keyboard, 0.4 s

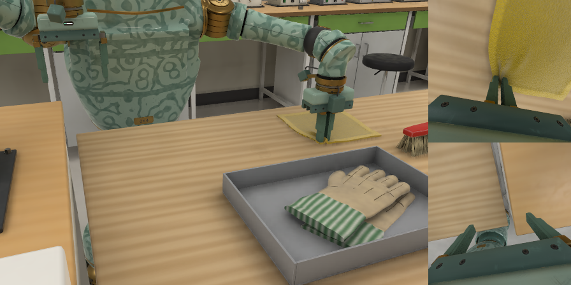R -292 226 823, 0 100 0, -94 0 -35, 110. L 271 396 890, 1 100 0, 95 -1 32, 7. Camera 412, 0 42 91, 100 -1 0

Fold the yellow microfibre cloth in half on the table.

L> d2 r5 w1 x3
